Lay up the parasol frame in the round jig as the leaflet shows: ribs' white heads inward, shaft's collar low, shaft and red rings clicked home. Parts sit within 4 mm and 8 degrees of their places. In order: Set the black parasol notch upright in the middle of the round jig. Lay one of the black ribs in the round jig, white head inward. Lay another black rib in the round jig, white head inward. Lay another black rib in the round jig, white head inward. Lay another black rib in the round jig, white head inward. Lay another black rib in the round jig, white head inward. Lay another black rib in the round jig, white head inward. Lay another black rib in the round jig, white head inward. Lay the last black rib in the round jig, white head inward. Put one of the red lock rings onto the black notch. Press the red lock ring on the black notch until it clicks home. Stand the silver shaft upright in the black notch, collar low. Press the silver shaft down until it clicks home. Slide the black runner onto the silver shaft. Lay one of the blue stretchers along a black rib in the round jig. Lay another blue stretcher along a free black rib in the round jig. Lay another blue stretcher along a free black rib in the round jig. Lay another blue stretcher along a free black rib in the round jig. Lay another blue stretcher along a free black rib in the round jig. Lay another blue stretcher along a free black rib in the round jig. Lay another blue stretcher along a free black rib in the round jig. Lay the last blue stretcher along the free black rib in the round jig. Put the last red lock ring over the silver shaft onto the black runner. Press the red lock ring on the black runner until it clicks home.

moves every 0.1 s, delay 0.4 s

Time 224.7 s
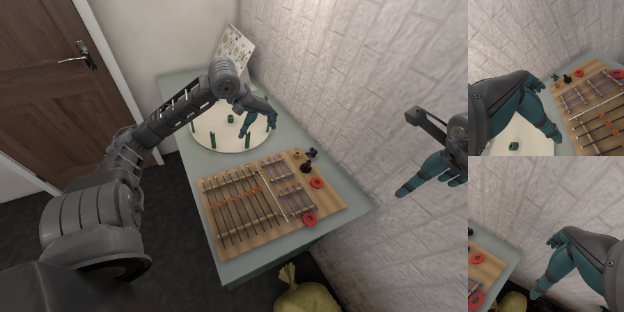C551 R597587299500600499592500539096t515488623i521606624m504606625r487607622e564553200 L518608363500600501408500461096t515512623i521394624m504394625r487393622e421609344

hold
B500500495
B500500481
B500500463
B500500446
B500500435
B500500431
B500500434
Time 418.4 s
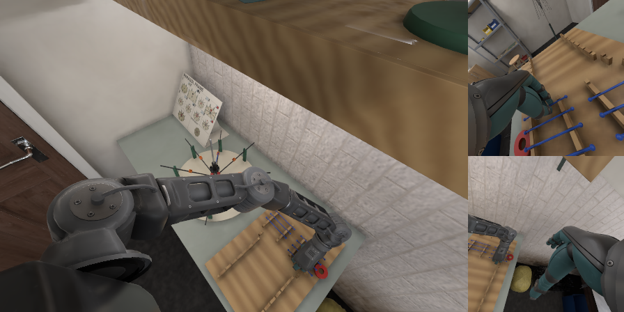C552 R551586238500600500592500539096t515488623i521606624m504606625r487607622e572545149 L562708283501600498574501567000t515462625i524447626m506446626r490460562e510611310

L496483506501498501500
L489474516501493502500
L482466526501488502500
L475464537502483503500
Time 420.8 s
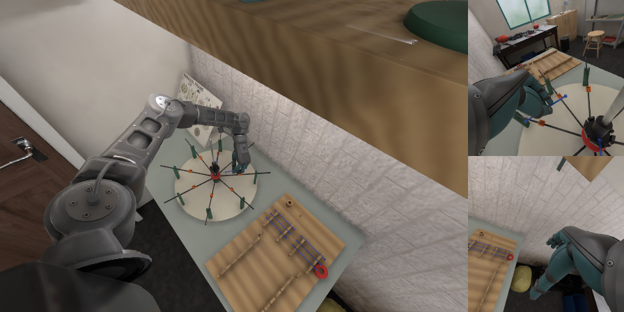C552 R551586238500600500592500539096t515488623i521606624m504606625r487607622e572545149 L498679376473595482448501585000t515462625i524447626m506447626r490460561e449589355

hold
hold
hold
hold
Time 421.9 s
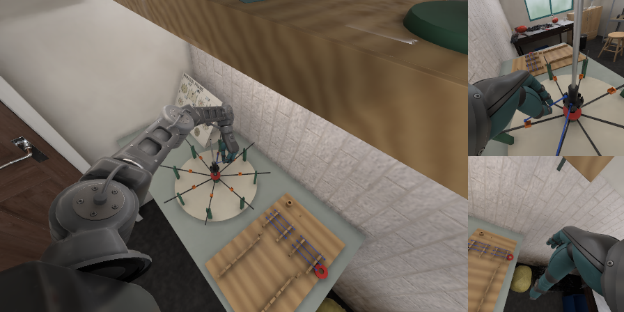C552 R551586238500600500592500539096t515488623i521606624m504606625r487607622e572545149 L490683388473593477436500577000t515462625i524447626m507447626r490459560e454595353

L499507499502500498500
L499506500503500497500
L499505500503499497500
L500504500503499497500
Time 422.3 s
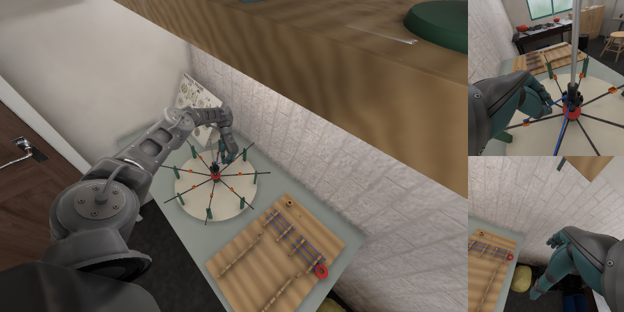C552 R551586238500600500592500539096t515488623i521606624m504606625r487607622e572545149 L490685388473593476434500575000t515462624i524447626m507447626r490459560e455597352

L500503500502500497500
hold
hold
hold
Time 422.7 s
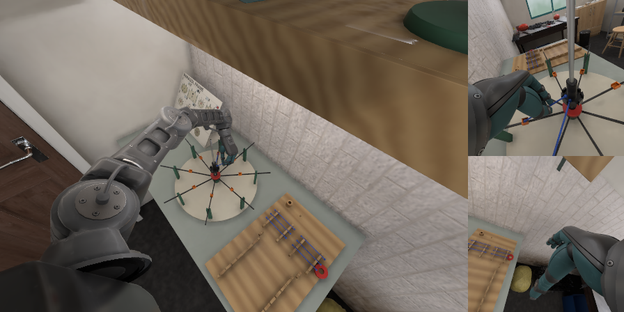C552 R551586238500600500592500539096t515488623i521606624m504606625r487607622e572545149 L489687388477595480434500575000t515462624i524447626m507447626r490459560e451595353

hold
Lt500497499i500501499m500501499
Lt500499500i500501500m500501500
Lt500502500i500498500m500498500
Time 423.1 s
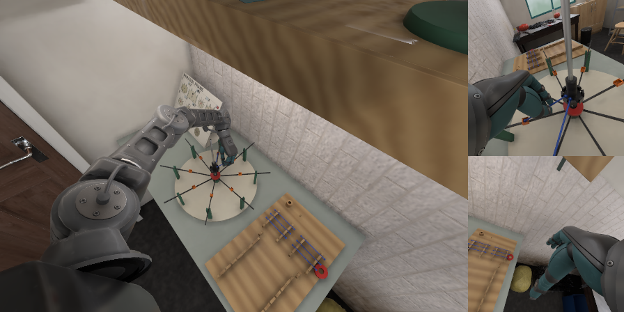C552 R551586238500600500592500539096t515488623i521606624m504606625r487607622e572545149 L490688388479596481434501575000t515462624i524447626m507447626r490459560e450595353

Lt500504500i500496500m500496500
L500496500t500510500i501487500m500488500r500500502
L501491499t500509500i500489500r500501504
L505484494501504499500t500505500m500493500r500501504
L510480487502509498500i499498500r500501503
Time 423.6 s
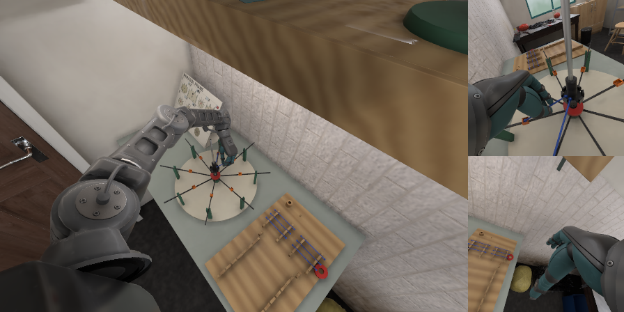C552 R551586238500600500592500539096t515488623i521606624m504606625r487607622e572545149 L490688388479596481434501575003t515464625i524446626m507446626r490459560e450595353

L518481476502516497500r500500502
L525486467502523497500e498484503
L532491459501527496500r500500501
L535494456501529495500
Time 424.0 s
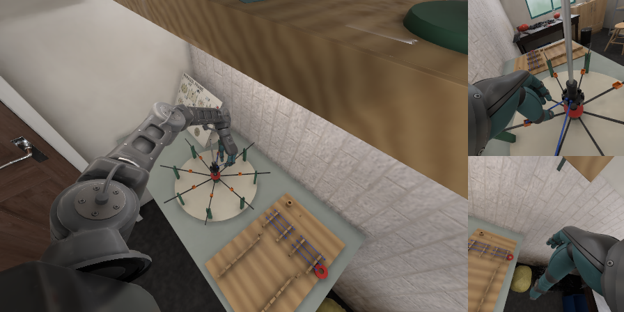C552 R551586238500600500592500539096t515488623i521606624m504606625r487607622e572545149 L491684386479596483437500577022t515472625i524435626m507435626r490460564e445590355

L535498454501529495500
L535500454501530495500
L536503453500529495500
L536505453499529494500
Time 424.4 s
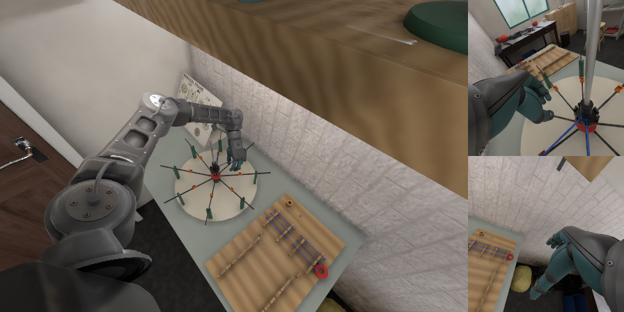C552 R551586238500600500592500539096t515488623i521606624m504606625r487607622e572545149 L501678373481598492464500593022t515472625i524435626m507435626r490460566e446586355

L536509452499529494500
L536512453499529495500e541508491
L536516453498529495500
L536519455498529495500
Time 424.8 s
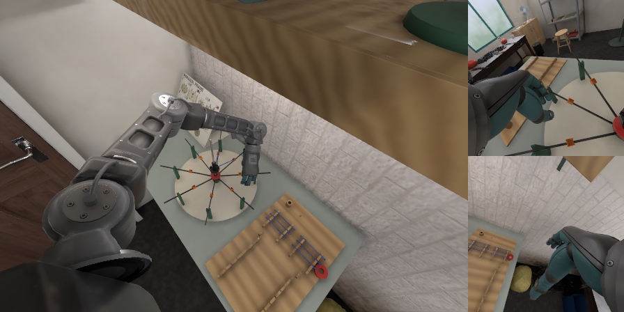C552 R551586238500600499592500539096t515488623i521606624m504606625r487607622e572545149 L517679352488599501510500600022t515472625i524435626m507435626r490460566e456587355

L533526457497528495500
L531532460497526496500
L525536467498521497500
L520535475499515498500
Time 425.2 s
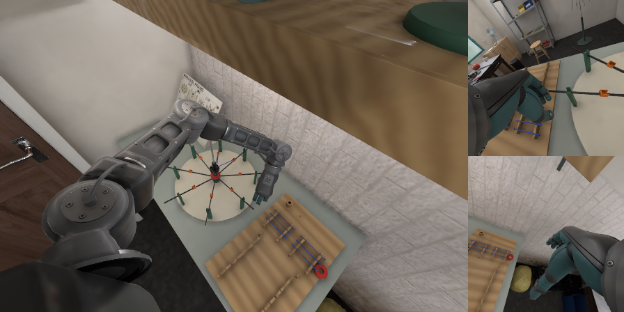C552 R551586238500600499592500539096t515488623i521606624m504606625r487607622e572545149 L530684335495600502544500590022t515472625i524435626m507435626r490460566e473592350

L512527485499508499500
L506517493
L502508498
hold
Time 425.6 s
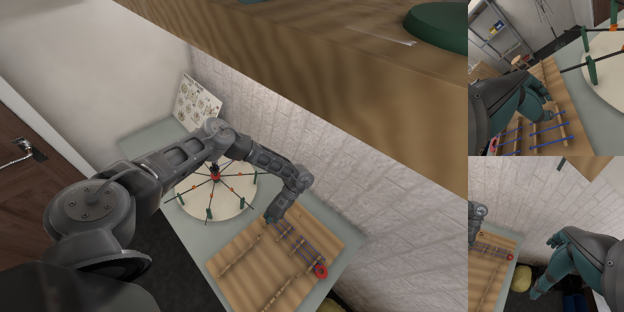C552 R551586238500600499592500539096t515488623i521606624m504606625r487607622e572545149 L542697320501600499571500570022t515472625i524435626m507435626r490460566e490601338

hold
hold
hold
hold
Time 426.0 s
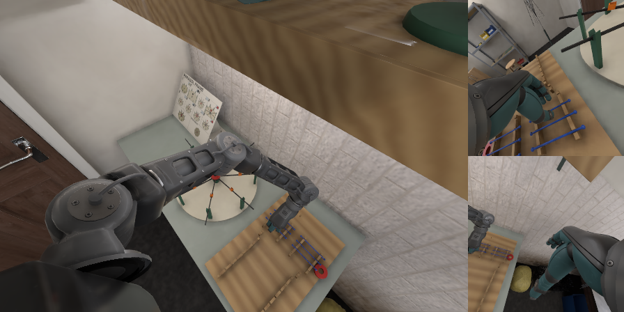C552 R551586238500600500592500539096t515488623i521606624m504606625r487607622e572545149 L544703317501600498574500567022t515472625i524435626m507435626r490460566e493605334

hold
L501505500t500494500i500506500m500506500
L501510501
L500512500500501499500t500494500i500506500m500506500
L500510500t500495500i500506500m499506500
L499506500t500495500i500506500m500506500
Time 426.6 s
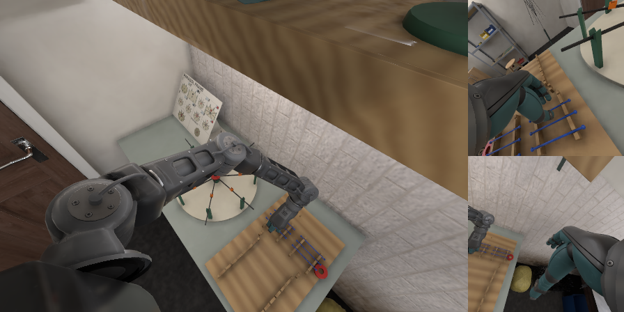C552 R551586238500600500592500539096t515488623i521606624m504606625r487607622e572545149 L544703317501600498574500567022t515471625i524435626m507435626r490460566e493605334

Lt500495500i500507500m500506500
Lt500495499i500506499m500506499
Lt500497499i500502499m500502499
L501501500t501494498i499502499m499502498r500500498
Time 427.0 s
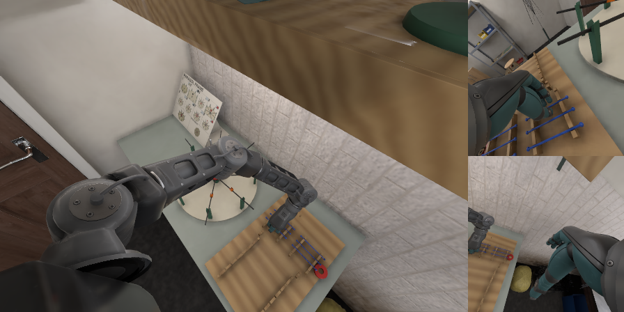C552 R551586238500600500592500539096t515488623i521606624m504606625r487607622e572545149 L544708317502600498575500566006t515464625i524443626m506443626r490460566e494607332

Li499501499r500500497
Lt501495498
Lr500500497
hold
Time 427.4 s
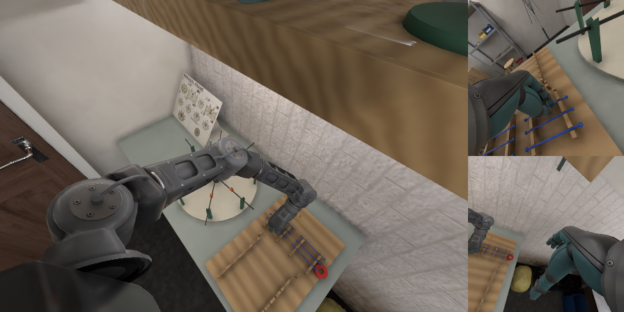C552 R551586238500600500592500539096t515488623i521606624m504606625r487607622e572545149 L544708317502600498575500566001t515463625i524447626m507446626r490460566e494607332

hold
L500496500
L499491501500499501500t500496499r500499499
L498488503501497501500
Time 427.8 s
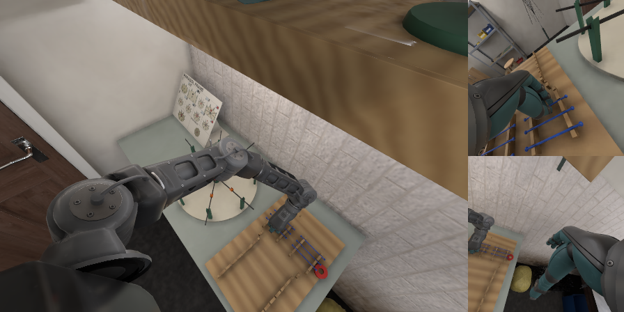C552 R551586238500600500592500539096t515488623i521606624m504606625r487607622e572545149 L544708317502600498575500566000t515462624i524446626m506446625r490460562e494607332

L496487506501494501500
L492484512501488501500
L489480519501481502500
L486478525501474502500
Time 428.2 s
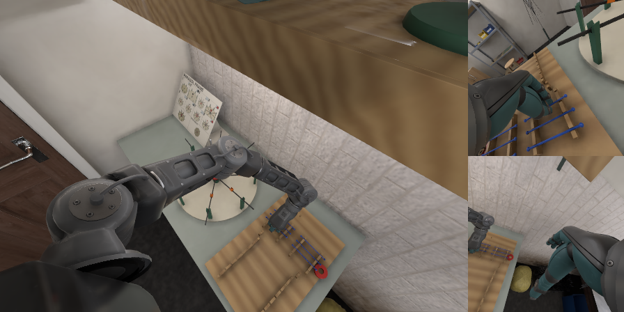C552 R551586238500600500592500539096t515488623i521606624m504606625r487607622e572545149 L544705317501600499574500568001t515462624i524446626m506446625r490459561e493606334

L485479527501471503500
L484480529501470503500
L485480530501470503500
L485479532501470503500
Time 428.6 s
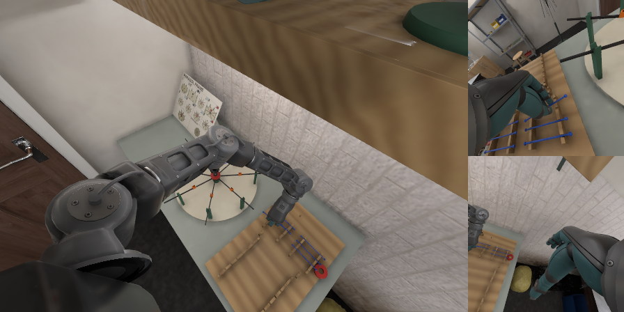C552 R551586238500600500592500539096t515488623i521606624m504606625r487607622e572545149 L540698324499600501555500583001t515462624i524446626m506446625r490459560e484601342

L484479532500470504500e469483515
L483480532499470504500
L482480532499470504500
L481481532499470503500
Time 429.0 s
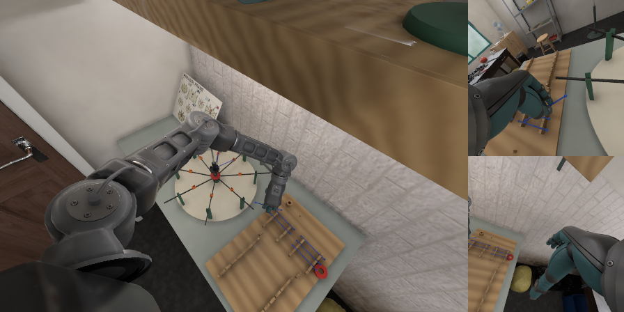C552 R551586238500600500592500539096t515488623i521606624m504606625r487607622e572545149 L534689336494600501517500599001t515462624i524446626m506446625r490459560e470595350

L482481533499470503500
L481482533499470503500
L481483532498471503500
L480484532498471503500
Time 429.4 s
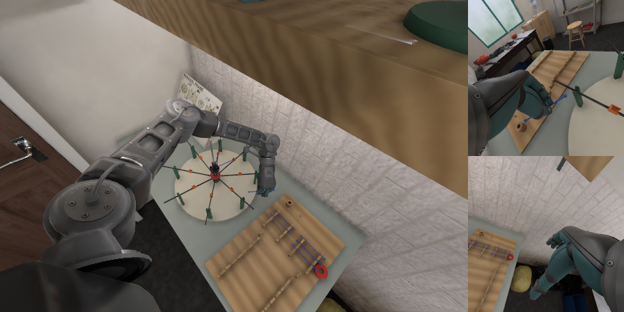C552 R551586238500600500592500539096t515488623i521606624m504606625r487607622e572545149 L527681349489599496475501597001t515462624i524446626m506446625r490459560e456589354

L479484532497470503500
L478485531497470503500
L477487530497470502500
L477488529497470502500
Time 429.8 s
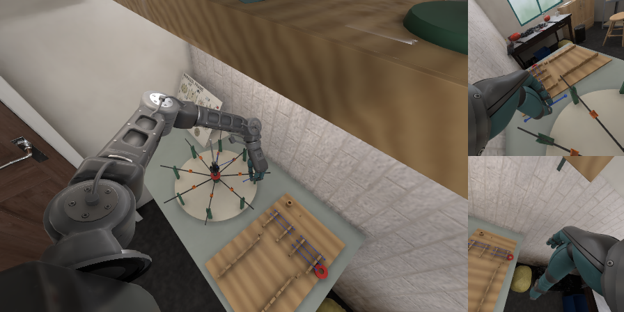C552 R551586238500600500592500539096t515488623i521606624m504606625r487607622e572545149 L519674362488599489438501578001t515462624i524446626m506446625r490459560e443584356

L476489529497470501500
L475491528497470501500
L474493527497470501500
L472495525497471500500
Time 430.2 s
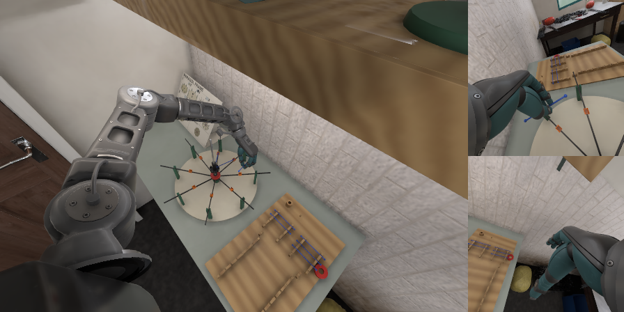C552 R551586238500600500592500539096t515488623i521606624m504606625r487607622e572545149 L511668375491597480411501546001t515462624i524446626m506446625r490459560e430580354

L471497523496471500500
L469500521496470500500
L468504518497470499500
L465510513497470499500
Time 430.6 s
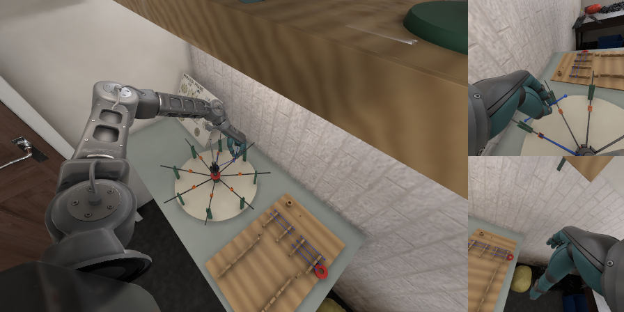C552 R551586238500600500592500539096t515488623i521606624m504606625r487607622e572545149 L501665385500596473400501506001t515462624i524446626m506446625r490459560e419575352

L462515509497471499500e476493488
L461522503497474499500
L462527498498478499500
L466529493499486499500
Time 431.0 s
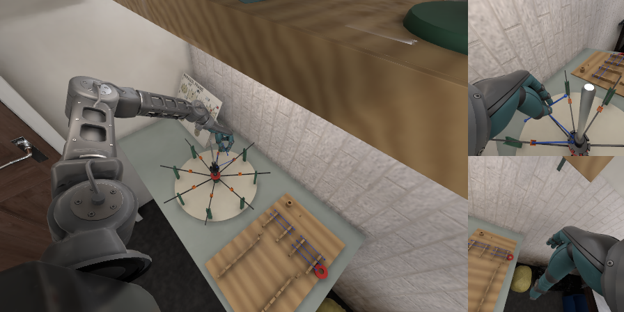C552 R551586238500600500592500539096t515488623i521606624m504606625r487607622e572545149 L488666393512595470407501465001t515462624i524446626m506446625r490459560e410570347

L472526491499492499500
L482520492
L489514494
L495506498
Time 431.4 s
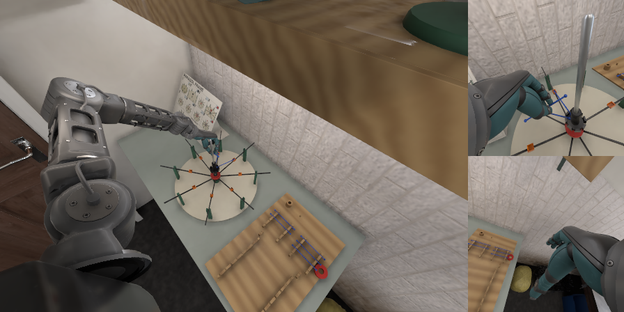C552 R551586238500600500592500539096t515488623i521606624m504606625r487607622e572545149 L474676393523593472422500438001t515462624i524446626m506446625r490459560e402570343

L498502499
hold
hold
hold
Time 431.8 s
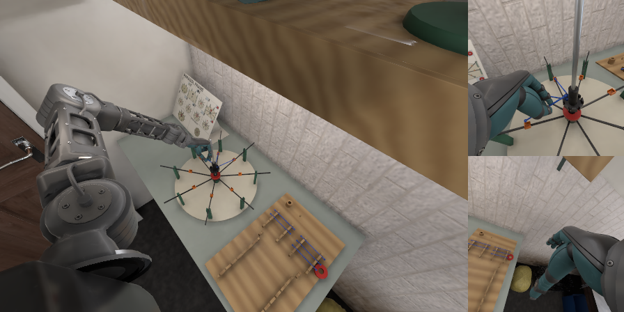C552 R551586238500600500592500539096t515488623i521606624m504606625r487607622e572545149 L468682391524593472424500436001t515462624i524446626m506446625r490459560e401573342

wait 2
L501502500501499501500
L501504499502499502500
L501506498
L501507498501500501500
L501507499501500501500
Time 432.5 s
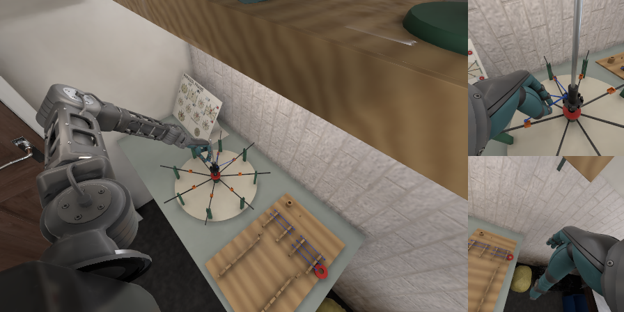C552 R551586238500600500592500539096t515488623i521606624m504606625r487607622e572545149 L468682391523593473424500435001t515462624i524446626m506446625r490459560e401572342

L501507500502500502500
L501506500503499503500
L501505500504499503500
L500504499504500503500
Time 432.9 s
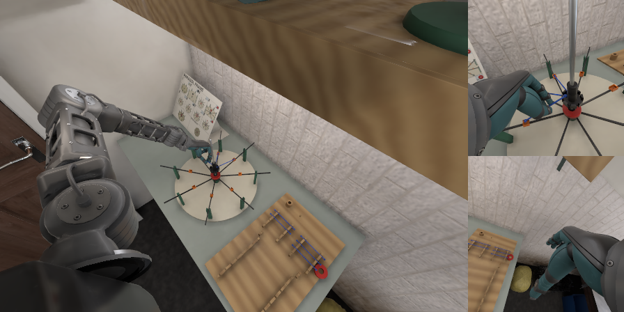C552 R551586238500600500592500539096t515488623i521606624m504606625r487607622e572545149 L468685390522594474424500435001t515462624i524446626m506446625r490459560e401573342

L500503500503500502500
hold
hold
L500500500
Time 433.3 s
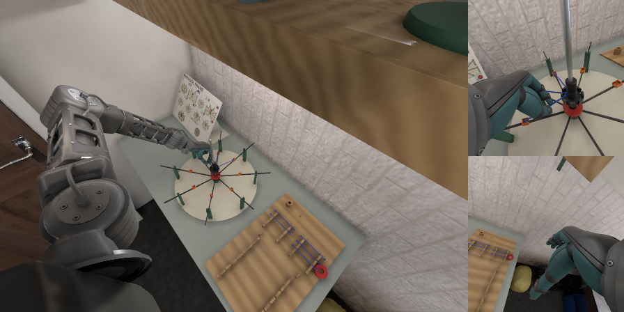C552 R551586238500600500592500539096t515488623i521606624m504606625r487607622e572545149 L469687390518596479424500434001t515462624i524446625m506446625r490459560e402574343

Lt499496499i499503499
hold
hold
hold
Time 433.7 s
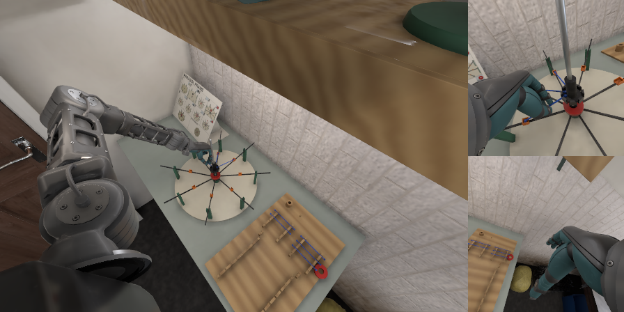C552 R551586238500600500592500539096t515488623i521606624m504606625r487607622e572545149 L469688390517597480425500434001t515462624i524446626m506446625r490459560e402574342

hold
Lt500497499i500501500m500501500
Lt500499500i500501500m500501500
Lt500502500i500498500m500498500
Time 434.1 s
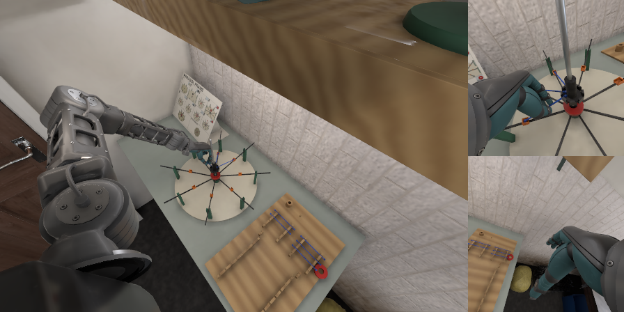C552 R551586238500600500592500539096t515488623i521606624m504606625r487607622e572545149 L469688390518596480425500434001t514462624i523447625m506446625r490459560e401574342

Lt500504500i500496500m500496500
L500496500t500508500i500490500m500491500r500500501
L499491498500500501500t501508500i500490500m500491500r500501503
L496483491r500501504
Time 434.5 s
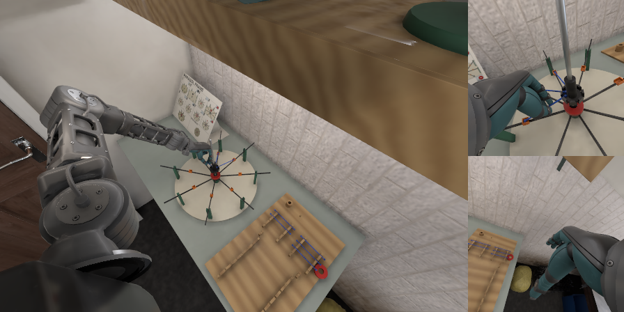C552 R551586238500600500592500539096t515488623i521606624m504606625r487607622e572545149 L469688390518596480425500434002t514463625i523446626m506446625r490459560e401574342

L493477480501500501500t501502500r500501504
L493473465502500501500
L496474452502500502500
L505479443503500503500r500500501
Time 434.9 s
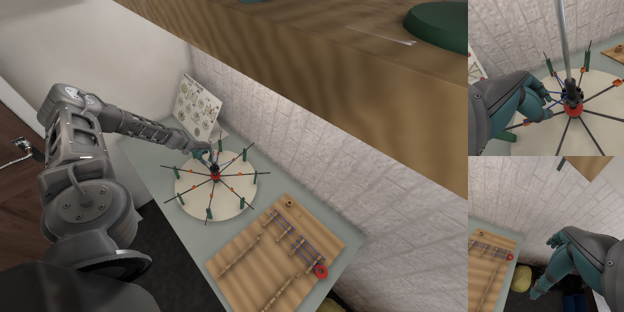C552 R551586238500600500592500539096t515488623i521606624m504606625r487607622e572545149 L468684389517597481425500434020t515471625i523436626m506436625r490460563e400570342

L515485441503500503500
L526492441503500503500e503487499
L534497444504500503500e512496510
L541502447504500503500
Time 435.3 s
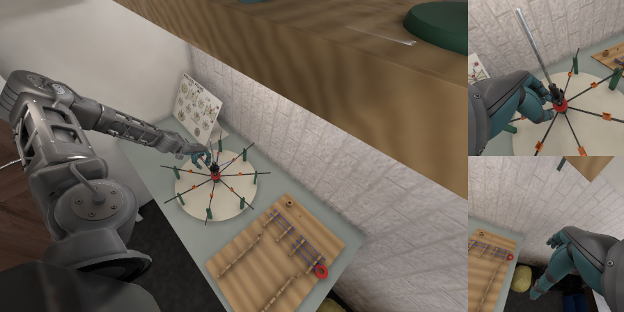C552 R551586238500600500592500539096t515488623i521606624m504606625r487607622e572545149 L466674372514598484425500434021t515471625i523435626m506436625r490460565e392558334

L545505451503500503500
L548509454503500503500
L550510456503500503500
L552512458504499503500
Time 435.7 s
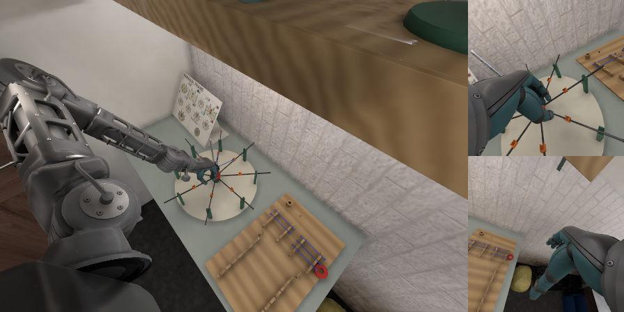C552 R551586238500600499592500539096t515488623i521606624m504606625r487607622e572545149 L481672347509599490425501434021t515471625i523435626m506436625r490460566e396556336

L552513461504499503500
L554514463503500503500
L554515464503500503500
L555516465e569545505
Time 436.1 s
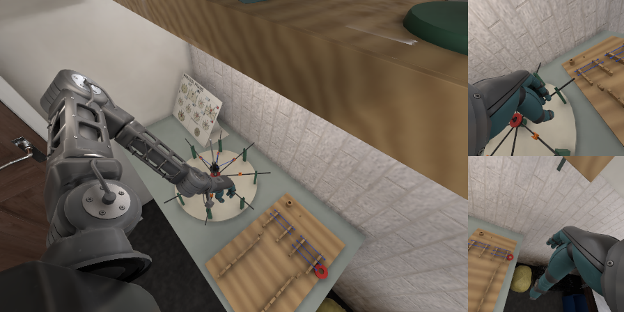C552 R551586238500600499592500539096t515488623i521606624m504606625r487607622e572545149 L498675331506600494425500433021t515471625i523435626m506436625r490460566e412571348

L554517465502500502500
L555517467502500501500
L555518467
L555520468501500500500e560531478
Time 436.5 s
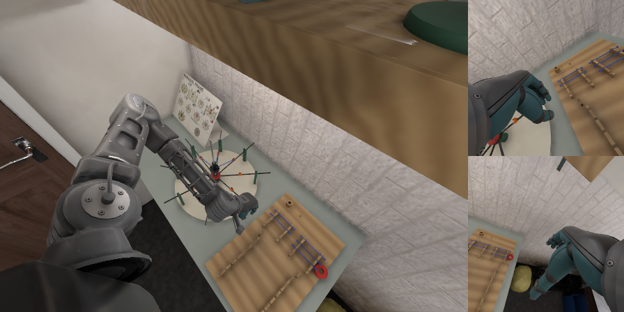C552 R551586238500600499592500539096t515488623i521606624m504606625r487607622e572545149 L519682316502600498426500433021t515471625i523435626m506436625r490460566e437591354

L555520469e558526474
L556521469
L554522469
L549521471
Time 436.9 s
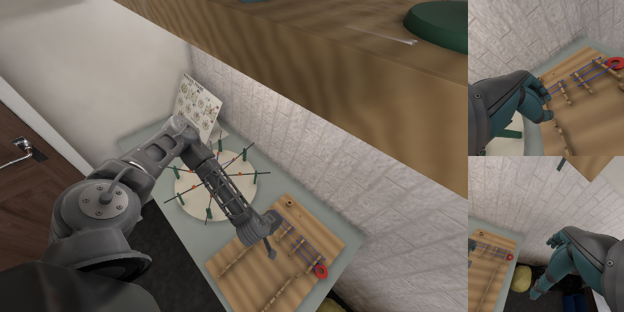C552 R551586238500600499592500539096t515488623i521606624m504606625r487607622e572545149 L540689303501600499426500433021t515471625i523435626m506436625r490460566e463605348

L543519475e537514467
L531514482
L519509489
L507505495
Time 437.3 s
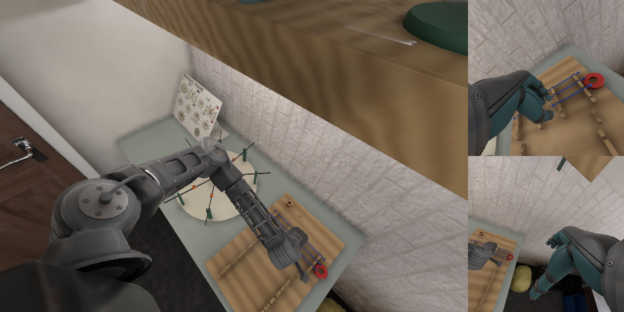C552 R551586238500600499592500539096t515488623i521606624m504606625r487607622e572545149 L562698291500600499426500433021t515471625i523435626m506436625r490460566e483615335

hold
hold
hold
hold
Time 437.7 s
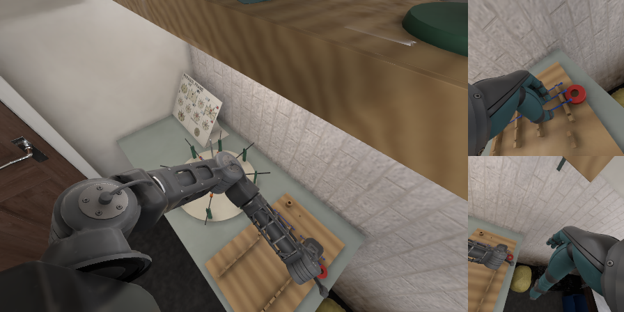C552 R551586238500600499592500539096t515488623i521606624m504606625r487607622e572545149 L570703285500600499426500433021t515471625i523435626m506435625r490460566e491618327

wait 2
L500505500t500494500i500505500m500505500
L500511499
L500513499i500506500m500505500
L500510499t500495500i500506500m500505500
L500506501t500495500i500506500m500505500
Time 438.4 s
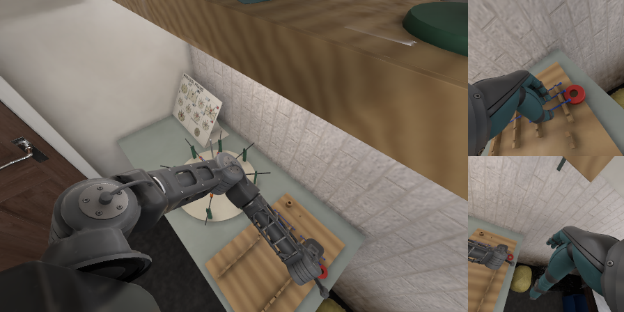C552 R551586238500600500592500539096t515488623i521606624m504606625r487607622e572545149 L571703285501600499426500433019t515470625i523436626m506436625r490460566e491618326

Lt500495500i500506500m500505500
Lt500495500i500506500m500505500
Lt500499499i500502499m500501499
Lt500495498i499503498m500502498r500499499
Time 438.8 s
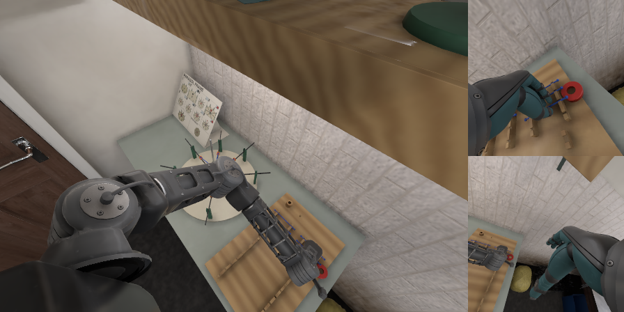C552 R551586238500600500592500539096t515488623i521606624m504606625r487607622e572545149 L571707285501600499426500433005t515463625i523444626m506443626r490460566e491620325

L500501500i499502498r500500497
Lt501494498i500500499
Li500499499m500501500r500500497
hold
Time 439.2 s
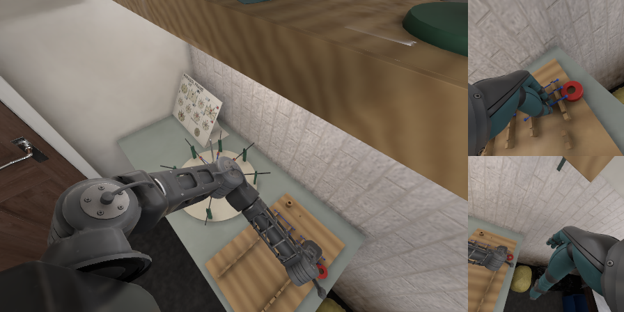C552 R551586238500600500592500539096t515488623i521606624m504606625r487607622e572545149 L571707285501600499426500433001t515463625i523448626m506446625r490460566e491620325

hold
Li500499499r500499498
Lt501492498i500500499
Li500500498r500499498
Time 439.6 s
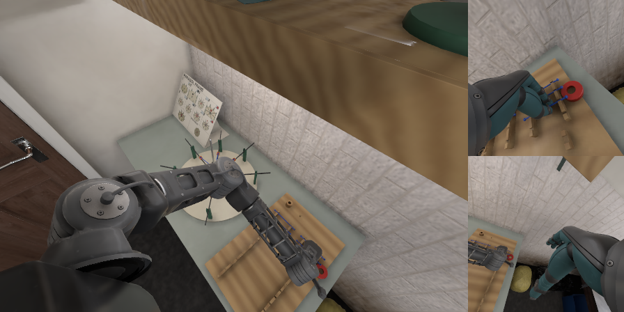C552 R551586238500600500592500539096t515488623i521606624m504606625r487607622e572545149 L571707285501600499426500433000t515462624i523448626m506446625r490460562e491620325

Lr500499498
Li500502498m500502499
L500498500
L500493500
L499489502500500501500
L497486505500499501500
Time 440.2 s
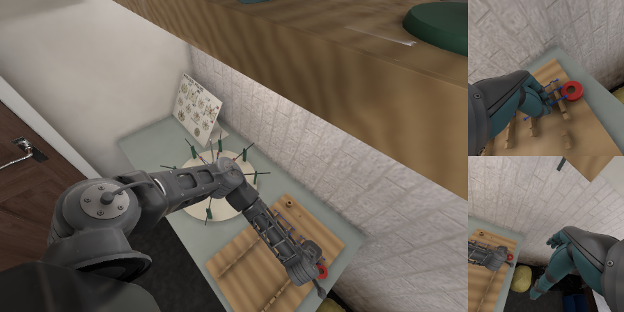C552 R551586238500600500592500539096t515488623i521606624m504606625r487607622e572545149 L571708285501600499426500433000t515460624i523446625m506445625r490458559e491620325

L490482513501497501500
L481475523502494502500e487485522
L472472534503491503500e481481528
L467473543503489504500e476481529
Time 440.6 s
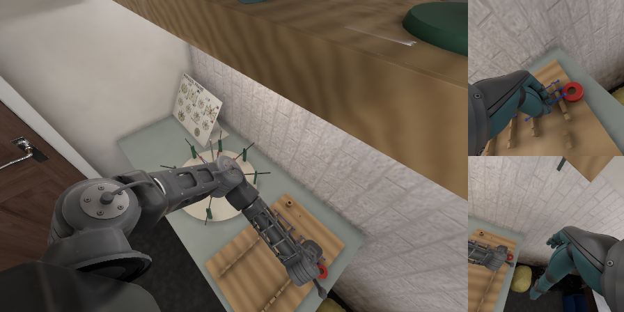C552 R551586238500600500592500539096t515488623i521606624m504606625r487607622e572545149 L570705285500600499426499433000t515460624i524446626m506445625r490458559e490618326

L462478547504488505500e470483528
L460481549504487506500e468482526
L460484550503487506500e467482523
L460486550503488505500e465481521
